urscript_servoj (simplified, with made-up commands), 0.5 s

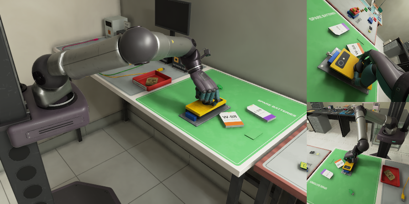R joints 55 68 72 91 -102 89 116, 571 -211 39, -2 -1 -100, 16 -99 1, 15, tips 18 25 107, 18 65 108, 6 45 63, -10 43 56, -22 42 51. Torso joints 602. Camera -61 -857 572, 44 74 -51, 85 -52 0
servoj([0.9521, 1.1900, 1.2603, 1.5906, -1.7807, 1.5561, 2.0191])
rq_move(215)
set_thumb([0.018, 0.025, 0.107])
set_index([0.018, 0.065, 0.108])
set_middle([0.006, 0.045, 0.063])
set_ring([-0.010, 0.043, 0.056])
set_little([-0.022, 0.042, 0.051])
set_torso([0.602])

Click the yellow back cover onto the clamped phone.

servoj([0.9432, 1.2036, 1.2422, 1.5850, -1.7873, 1.5489, 2.0254])
rq_move(254)
set_thumb([0.017, 0.032, 0.104])
set_index([0.019, 0.055, 0.104])
